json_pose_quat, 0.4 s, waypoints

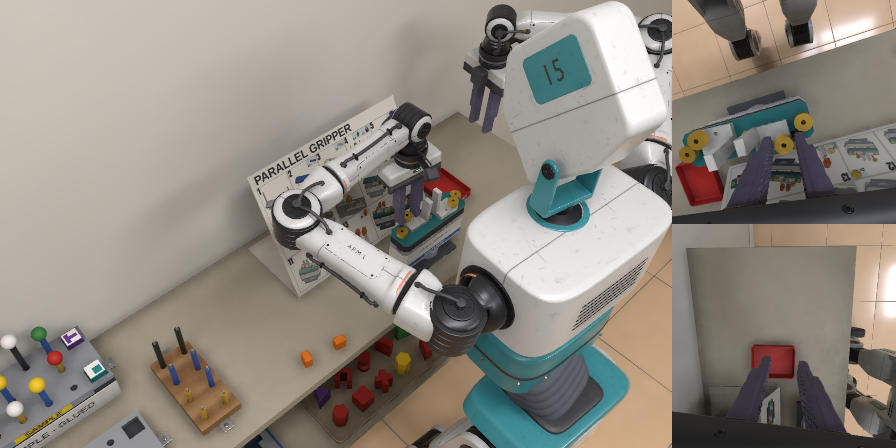R 470 -270 1060, 0 1 -100, -100 8 0, 35. L 387 26 1004, -1 -5 -100, 7 100 -5, 30. Base. Camera -320 747 2070, 54 -40 -74, -60 -80 0
{"right": {"position": [0.470, -0.270, 1.060], "rotation": [0.002, -0.679, 0.735, 0.004], "gripper": 0.035}, "left": {"position": [0.387, 0.026, 1.004], "rotation": [0.004, -0.035, -0.999, 0.025], "gripper": 0.030}, "base": [0.000, 0.000, 0.000]}

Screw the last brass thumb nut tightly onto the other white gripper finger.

{"left": {"rotation": [0.014, 0.428, -0.903, 0.022]}}
